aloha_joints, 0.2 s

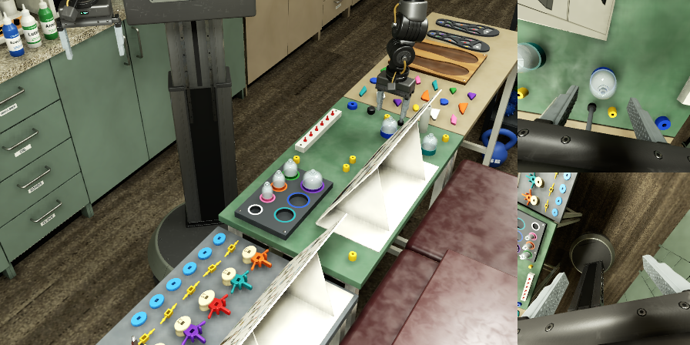R joints 130 37 -106 140 -71 27 -167, 364 -230 492, 0 0 -100, 0 -100 0, 110. L joints 40 92 -112 104 -18 -12 52, 141 603 96, -1 0 -100, -67 -75 1, 73. Torso joints 919. Base. Camera 1623 23 1125, -77 8 -64, 12 99 -2
[0.701, 1.598, -1.963, 1.814, -0.323, -0.207, 0.901, 0.66, 2.265, 0.652, -1.845, 2.451, -1.244, 0.469, -2.912, 1.00, 0.919, 0.000, 0.000, 0.000]

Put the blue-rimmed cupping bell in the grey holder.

[0.670, 1.540, -1.984, 1.749, -0.270, -0.192, 0.909, 0.57, 2.264, 0.649, -1.845, 2.447, -1.244, 0.469, -2.914, 1.00, 0.919, 0.000, 0.000, 0.000]
